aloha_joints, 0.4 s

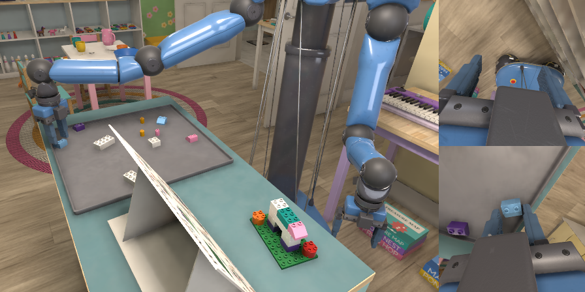R joints 52 59 36 0 -95 -137, 477 -731 840, 0 0 -100, 100 -9 0, 36. L joints 2 10 100 0 -110 -2, 491 227 725, 0 0 -100, 0 -100 0, 94. Torso joints 561. Base. Camera 1198 21 1394, -82 -23 -53, -29 96 4
[0.029, 0.177, 1.746, 0.000, -1.923, -0.029, 1.00, 0.915, 1.038, 0.621, 0.001, -1.660, -2.395, 0.39, 0.561, 0.000, 0.000, 0.000]

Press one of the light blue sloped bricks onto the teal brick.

[0.028, 0.177, 1.746, 0.000, -1.923, -0.029, 1.00, 0.915, 1.044, 0.576, 0.001, -1.621, -2.386, 0.39, 0.561, 0.000, 0.000, 0.000]
